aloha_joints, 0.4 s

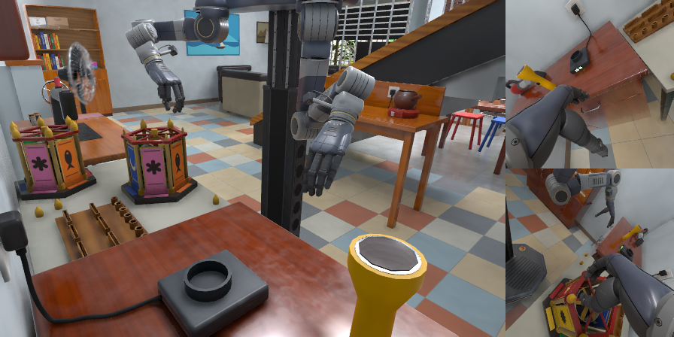R joints 71 87 -98 118 111 -58 -49, 336 -152 998, 0 0 -100, 3 100 0, 30, tips 15 24 124, 24 69 126, 6 69 125, -10 40 66, -21 40 59. L joints 33 1 17 117 27 -92 -43, 350 379 894, 0 0 -100, -100 0 0, 96, tips 15 12 123, 21 -106 124, 4 -106 125, -13 -107 122, -28 -104 102. Torso joints 623. Base. Camera 969 647 1181, -74 -56 -37, -60 80 1
[0.578, 0.019, 0.295, 2.041, 0.473, -1.605, -0.745, 1.00, 0.015, 0.012, 0.123, 0.021, -0.106, 0.124, 0.004, -0.106, 0.125, -0.013, -0.107, 0.122, -0.028, -0.104, 0.102, 1.238, 1.523, -1.702, 2.066, 1.938, -1.009, -0.861, 0.31, 0.015, 0.024, 0.124, 0.024, 0.069, 0.126, 0.006, 0.069, 0.125, -0.010, 0.040, 0.066, -0.021, 0.040, 0.059, 0.623, 0.000, 0.000, 0.000]

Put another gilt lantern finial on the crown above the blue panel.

[0.577, 0.016, 0.295, 2.038, 0.474, -1.601, -0.747, 1.00, 0.015, 0.012, 0.123, 0.021, -0.106, 0.124, 0.004, -0.106, 0.125, -0.013, -0.107, 0.122, -0.028, -0.104, 0.102, 0.976, 1.627, -1.774, 2.129, 1.638, -0.736, -0.211, 0.31, 0.015, 0.024, 0.124, 0.024, 0.069, 0.126, 0.006, 0.069, 0.125, -0.010, 0.040, 0.066, -0.021, 0.039, 0.059, 0.624, 0.000, 0.000, 0.000]
